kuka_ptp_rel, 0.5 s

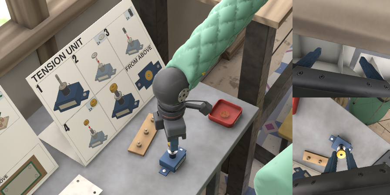R joints -40 136 53 140 -65 67 33, 480 -151 88, 0 0 -100, -72 70 0, 24. L joints 108 29 -95 75 104 -98 47, 913 138 196, 0 0 -100, 0 -100 0, 110. Torso joints 453. Camera 35 500 1096, 43 -54 -73, -81 -58 -5

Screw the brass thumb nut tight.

R: PTP_REL {A1 3.02, A2 1.83, A3 -3.46, A4 -0.09, A5 1.61, A6 -2.86, A7 51.35}
R: GRIP(11.5)
L: PTP_REL {A1 0.00, A2 -0.10, A3 0.00, A4 -0.18, A5 0.02, A6 -0.06, A7 -0.07}
SET_torso({t1 -0.9})
